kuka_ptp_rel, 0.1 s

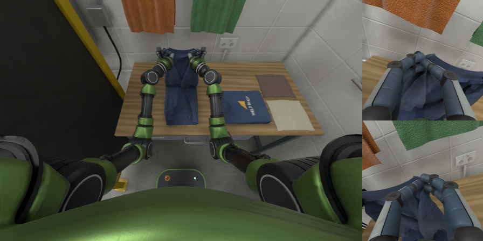R joints -8 22 101 51 -42 63, 785 -85 1111, 99 0 -12, -2 -98 -22, 0, tips 0 -6 144, 12 4 146, -12 8 146. L joints -8 22 101 50 -42 63, 784 87 1110, 99 1 -12, 3 -98 21, 0, tips 0 3 145, 12 -4 146, -12 -2 144. Torso joints 563. Base. Head 0 62. Camera 99 0 1550, 47 0 -88, 0 -100 0

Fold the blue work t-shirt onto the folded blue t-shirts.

R: PTP_REL {A1 -0.13, A2 -2.24, A3 1.26, A4 2.07, A5 1.30, A6 -2.96}
L: PTP_REL {A1 -0.18, A2 -2.16, A3 1.34, A4 1.60, A5 1.17, A6 -2.44}
